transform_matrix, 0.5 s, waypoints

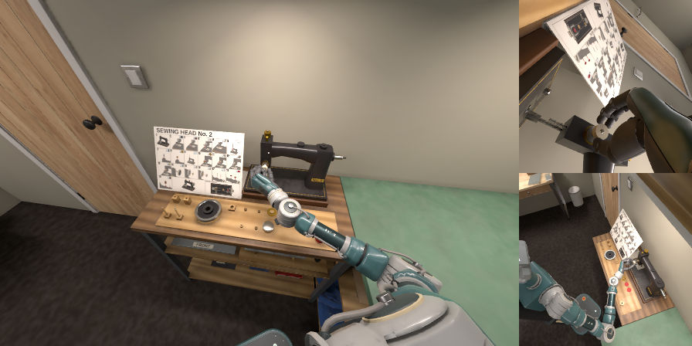R 606 -230 175, 87 -49 0, 48 87 8, 21, tips 15 27 124, 24 62 125, 6 63 125, -10 41 59, -22 41 53. Base. Head -21 44. Camera 128 -32 654, 68 -25 -69, -35 -94 0
matrix: 0.040 0.484 0.874 0.606 0.068 0.871 -0.486 -0.230 -0.997 0.079 0.002 0.175; gripper: 0.021; thumb: 0.015 0.027 0.124; index: 0.024 0.062 0.125; middle: 0.006 0.063 0.125; ring: -0.010 0.041 0.059; little: -0.022 0.041 0.053
base: 0.000 0.000 0.000
head: -0.360 0.762

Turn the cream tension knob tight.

matrix: -0.368 0.331 0.869 0.606 -0.653 0.573 -0.495 -0.232 -0.662 -0.750 0.005 0.173; gripper: 0.028; thumb: 0.014 0.025 0.124; index: 0.024 0.068 0.125; middle: 0.006 0.069 0.125; ring: -0.010 0.040 0.062; little: -0.022 0.041 0.055
